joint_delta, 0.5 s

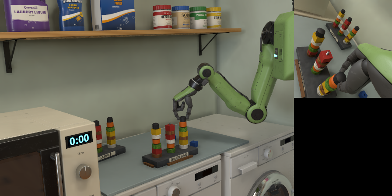R joints 9 6 128 -101 10, 472 -191 181, 0 0 -100, 99 -16 0, 12, tips 10 27 125, 18 63 125, 7 45 69, -10 42 62. Torso joints 824. Base. Camera 587 1205 508, 3 -99 -17, -100 -2 -5

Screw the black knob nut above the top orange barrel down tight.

R501500500499500507t501496500i500506500m500500500r500500500 B500500500
